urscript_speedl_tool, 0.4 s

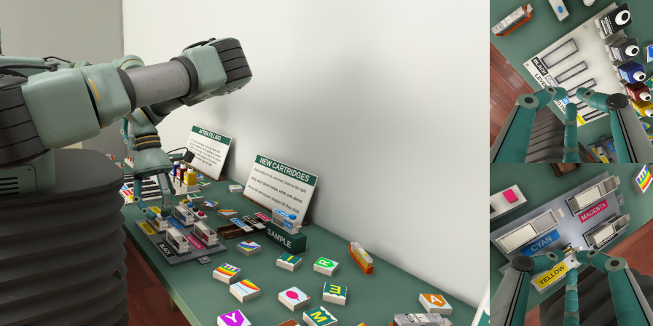R -180 336 773, 25 92 -31, -43 -18 -89, 21, tips 0 -20 147, 14 9 146, -17 10 147. L -345 261 1131, 0 100 0, 83 0 55, 17, tips 0 16 147, 14 -8 147, -14 -9 146. Base. Camera 390, 1 26 97, 100 -5 0

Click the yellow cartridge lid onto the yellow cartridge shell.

speedl(in_tool([-0.002, 0.001, 0.006, 0.00, 0.00, 0.00]), a=5) # right
rq_move(219) # right
set_thumb([0.000, -0.003, 0.002]) # right
set_index([0.000, 0.003, 0.002]) # right
set_middle([-0.004, 0.004, 0.002]) # right
speedl(in_tool([0.000, 0.000, 0.000, 0.00, 0.00, 0.00]), a=5) # left
rq_move(224) # left
set_thumb([0.000, 0.000, 0.000]) # left
set_index([0.000, 0.000, 0.000]) # left
set_middle([0.000, 0.000, 0.000]) # left
set_base([0.000, 0.000, 0.000])
